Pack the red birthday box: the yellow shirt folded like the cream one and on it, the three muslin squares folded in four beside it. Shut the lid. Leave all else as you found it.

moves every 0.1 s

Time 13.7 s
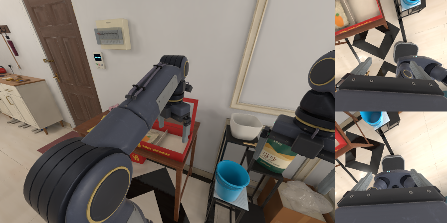C528 R574568302500600500569500428110e563541231 L507573345500600500569500428110e477538277 E546528

R500499499 L500499499
E510502
E535505
R499500498 E568511
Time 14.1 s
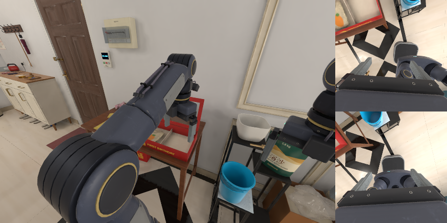C529 R579567296500600500563500423110e563541227 L516573345500600500563500423110e480537280 E551529

E599515
E615518
E614518
E593515
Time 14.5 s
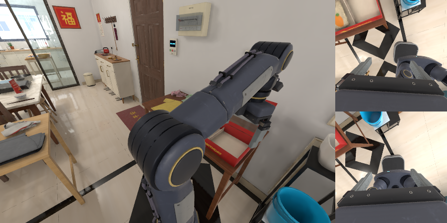C533 R601566256500600500522500402110e556539200 L567571327500600500522500402110e505536285 E577533

E559509
hold
hold
hold
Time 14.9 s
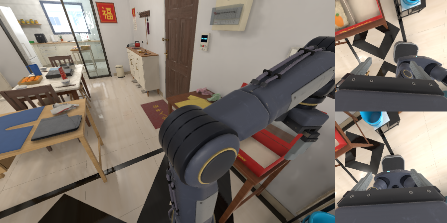C534 R604566241500600500507500400110e551539193 L580571317500600500507500400110e513536284 E586534

hold
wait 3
B500502501
B500507502
L498500500 B501512503
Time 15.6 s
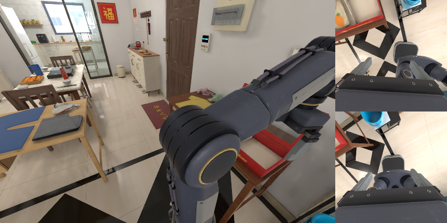C534 R604566241500600500507500400110e551539193 L580571317500600500507500400110e513536284 E586534

B501517504
B501522505
B502527506
B502532507
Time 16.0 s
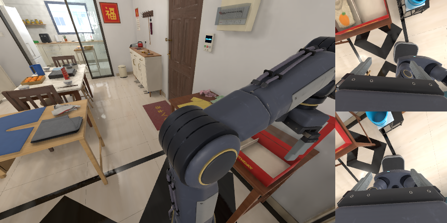C534 R604566241500600500507500400110e551539193 L580571317500600500507500400110e513536284 E586534

B502537508
B502540509
B503544511
B503549512
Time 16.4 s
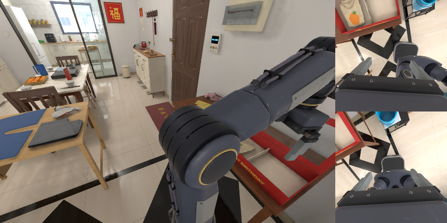C534 R604566241500600500507500400110e551539191 L580571317500600500507500400110e513536282 E586534

B503553512
B503556513
B503560514
B503562514
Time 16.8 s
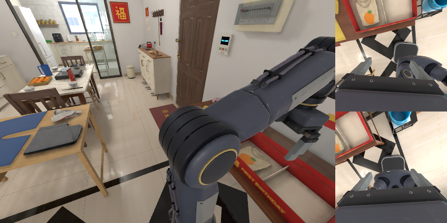C534 R604566241500600500507500400110e551539190 L580571317500600500507500400110e513536281 E586534

B503565515
B503568516
B503570517
B504573517
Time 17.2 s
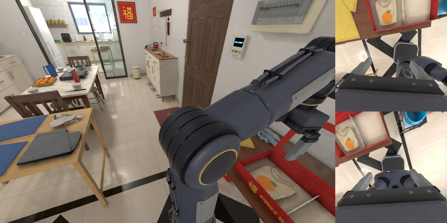C534 R604566241500600500507500400110e551539189 L580571317500600500507500400110e514536280 E586534

B504573517
B504574517
B504576518
B504577518
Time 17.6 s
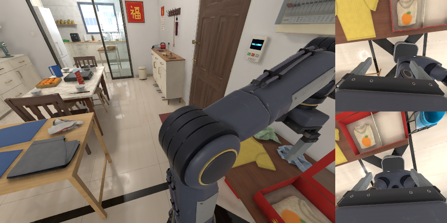C534 R604566241500600500507500400110e550539189 L580571317500600500507500400110e514536280 E586534

B503577518
B503576518
B504574517
B504574517
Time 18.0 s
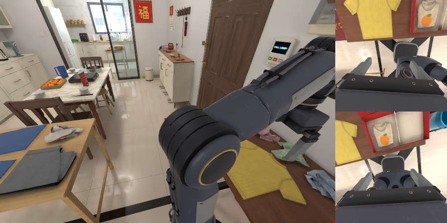C534 R604565241500600500507500400110e551539189 L580571317500600500507500400110e514536280 E586534

B503572517
B503571517
B504570517
B504567516
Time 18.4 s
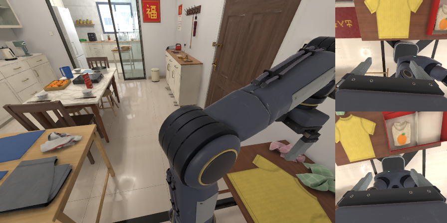C534 R604566241500600500507500400110e551539189 L580571317500600500507500400110e514536280 E586534

B503565515
B503562514
B503558513
B503555513
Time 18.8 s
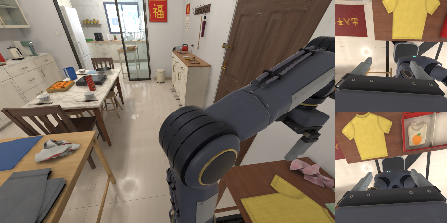C534 R604566241500600500507500400110e551539190 L580571317500600500507500400110e513536281 E586534

B503551512
B503547511
B502544510
L499499499 B502539509
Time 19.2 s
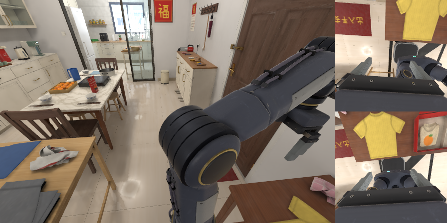C534 R604566241500600500507500400110e551539190 L580571317500600500507500400110e513536281 E586534

B502534508
B502530507
B501526506
B501520505
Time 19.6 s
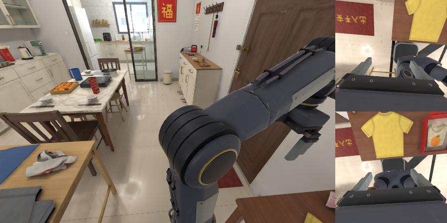C534 R604566241500600500507500400110e551539191 L580571317500600500507500400110e513536282 E586534

B501515504
B501511503
hold
hold
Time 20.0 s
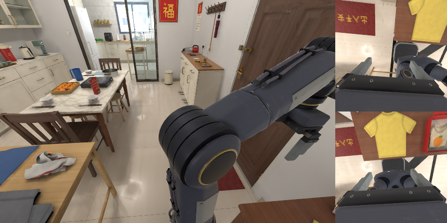C534 R604566241500600500507500400110e551539193 L580571317500600500507500400110e513536283 E586534

hold
hold
hold
E497501
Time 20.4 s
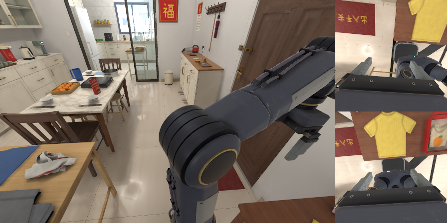C534 R604566241500600500507500400110e551539193 L580571317500600500507500400110e513536284 E586534

E484504
E459510
E428517
E397524
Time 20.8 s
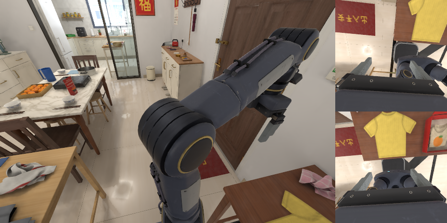C537 R600565261500600500526500404110e557538203 L562570331500600500526500403110e503535285 E575537

E371530
E352534
E341537
E341537
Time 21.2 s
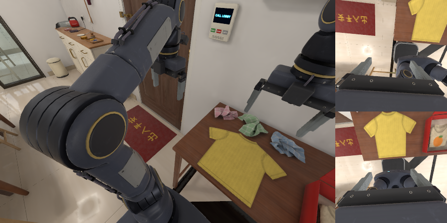C545 R564562313500600500578500437110e563535242 L492567348500600500578500437110e471532276 E539545

E348535
E364532
E389526
E421519
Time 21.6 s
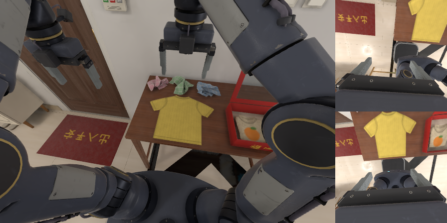C553 R510560335500600500599500489110e548533274 L431565325500600500599500489110e452530253 E506553

E455510
hold
hold
hold
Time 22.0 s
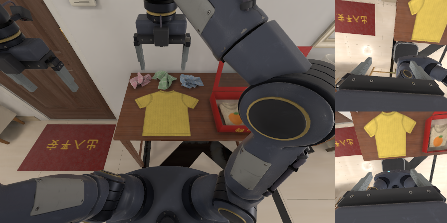C554 R499559335500600500600500500110e543533279 L422565317500600500600500500110e450529248 E500554

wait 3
B502500500
B511501500
B525502500
B535503500
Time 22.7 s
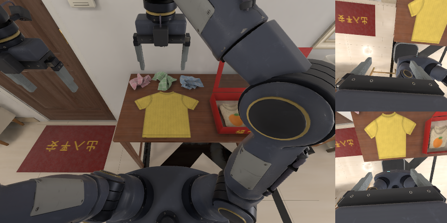C554 R499559335500600500600500500110e543533282 L422564317500600500600500500110e450529251 E500554

B535503500
B523502500
hold
hold
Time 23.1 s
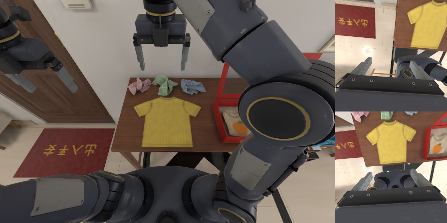C554 R499559335500600499600500500110e543533278 L422565316500600499600500500110e450529246 E500554

hold
hold
hold
hold
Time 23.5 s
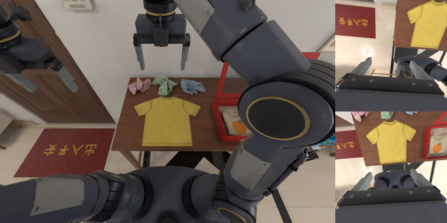C554 R499559335500600500600500500110e543533279 L422565317500600500600500500110e450529248 E500554

hold
hold
Le490501497
Le481502494
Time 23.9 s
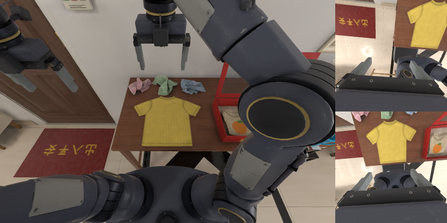C554 R499559335500600500600500500110e543533279 L422564317500600500600500500110e448529247 E500554

Le478502494
Le480503495
Le482503496
Le483503497
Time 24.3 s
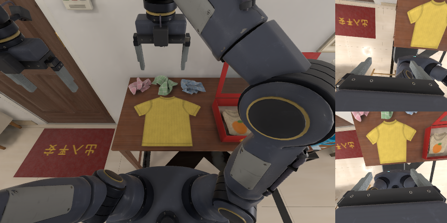C554 R499559335500600500600500500110e543533279 L422564317500600500600500500110e440531245 E500554

Le485503498
Le487503499
Le488503499
Le488503499
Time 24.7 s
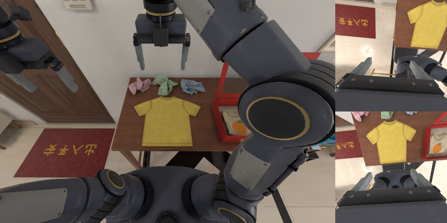C554 R499559335500600500600500500110e543533279 L422564317500600500600500500110e434532244 E500554

Le489503500
hold
R501501499500500500460 L501500500500500500460e492502501
R500505497500500500460 L503503506500500500460e491502505
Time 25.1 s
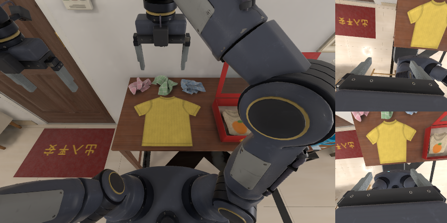C554 R499559335500600500600500500110e543533279 L422564317500600500600500500110e430533244 E500554

R498510496500500500460 L505506511500500500460
R498512496500500500460 L505508514
R498513495500500500460 L506509515500500500460
R497515494501500500460 L507510517501500500460
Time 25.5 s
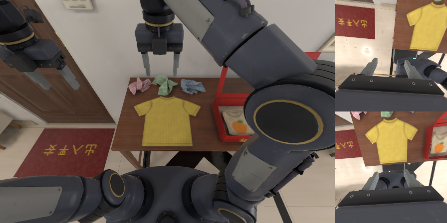C554 R498564334500600499600500500070e545532277 L423568323500600499600500500070e427533249 E500554

R496517495501500500466 L507511518501500500470
R496518494 L508513520
R496520494 L509515522
R496522494 L509517523
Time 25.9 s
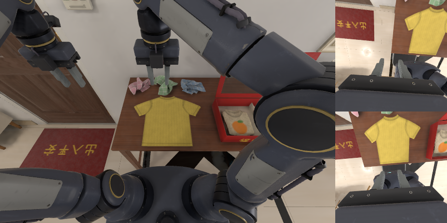C554 R496573332501600500600499500036e547531275 L426574332500600500600500500040e424534257 E500554

R495524493 L510518524
R494527492 L512520526
R494529492 L513523527
R493531492500500501500 L514526527
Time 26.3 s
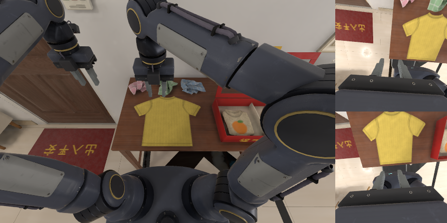C554 R493585329501600500600499500036e548531274 L431583344500600500600500500040e420536267 E500554

R492531493 L514527527
R492533492 L515529526
R492534492 L515530525
R491536492 L516531524501501500500
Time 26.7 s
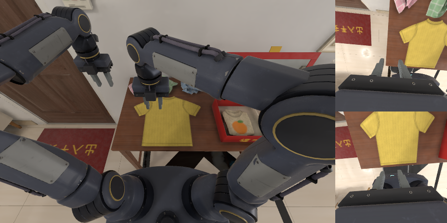C554 R489599326500600500600500500036e547531274 L437596356500600500600500500040e419540280 E500554

R491536493 L517532522
R491535493500501500500 L517533520
R491535494 L517534519
R491534494 L517534517
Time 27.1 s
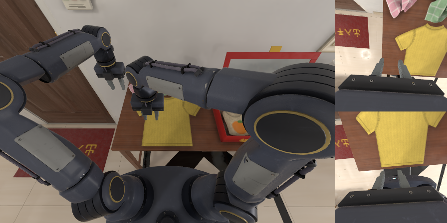C554 R485615324500600500600500499036e542532275 L444611365500600500600500499040e419544291 E500554

R492532494 L517534515
R492531495e483504504 L517533514
R493529496 L516531513
R493527495 L515529511
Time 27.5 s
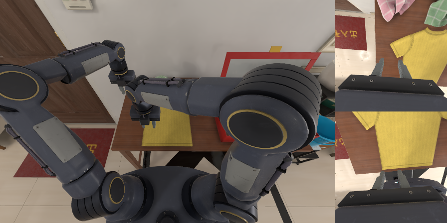C554 R481629322500600500600500499036e535534278 L451625372500600500600500499040e421550301 E500554

R493525495 L514528509
R494523496 L513526508
R495521497 L512524507
R495519497 L511522505
